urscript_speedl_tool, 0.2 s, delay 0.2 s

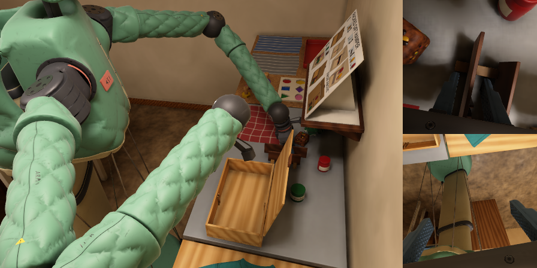R -66 631 591, -42 90 8, -16 1 -99, 110. L 315 1076 1101, 33 94 -10, -29 0 -96, 32. Base. Camera 1129, -6 65 76, 100 10 0

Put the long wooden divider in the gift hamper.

speedl(in_tool([-0.002, -0.001, 0.000, 0.00, 0.00, 0.00]), a=5) # right
rq_move(0) # right
speedl(in_tool([-0.002, 0.002, 0.002, 0.00, 0.00, 0.00]), a=5) # left
rq_move(255) # left
set_base([0.000, 0.000, 0.00])
